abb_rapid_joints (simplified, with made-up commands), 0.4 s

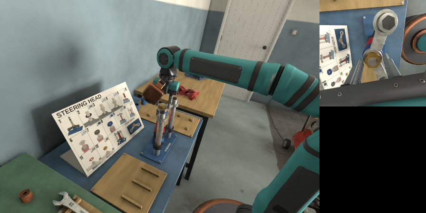R joints -11 -6 99 0 86 -112, 593 105 249, 1 0 -100, -83 -55 -1, 46. Camera 124 575 642, 61 -59 -52, -64 -76 11
MoveAbsJ [-11.1,-5.5,99.3,0.0,85.6,-112.5], v10, fine, tool0;
g_MoveTo 46.1;

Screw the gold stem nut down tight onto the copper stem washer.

MoveAbsJ [-11.1,-5.4,99.2,0.2,85.9,-131.3], v10, fine, tool0;
g_MoveTo 10.6;
